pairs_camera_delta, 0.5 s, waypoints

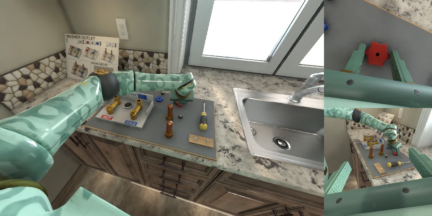R 376 105 188, -77 -39 51, 59 -74 33, 110. L 100 -33 672, 5 30 95, 100 5 -7, 46. Base. Camera 471, 0 -72 -69

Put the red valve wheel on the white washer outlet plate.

L: position x=+0 y=-5 z=-5 grip=-10 | base forward=+0 left=+0 turn_left=+0.0
